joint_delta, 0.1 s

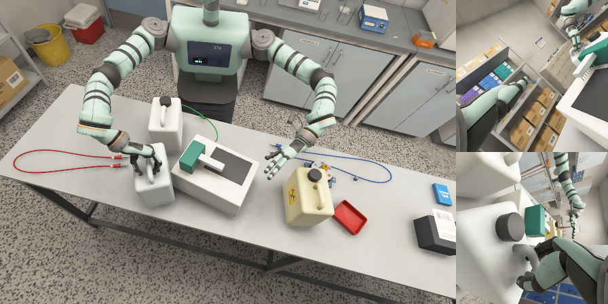R joints 87 45 -46 50 135 -92 -66, 676 -171 189, 49 12 -87, -24 97 0, 29, tips 13 17 104, 20 59 105, 5 59 105. L joints 79 67 -51 76 123 -50 -10, 668 229 228, 33 -32 -89, -67 59 -46, 25, tips 47 -87 62, 23 -121 81, 4 -129 86. Torso joints 237. Base. Camera 1003 6 853, -52 10 -85, 1 99 11

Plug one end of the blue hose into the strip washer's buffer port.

R500500500500500500500493t499503500i500495500m500495500 L500500500500500500500501t499500500i500500500m499500499 B500500500
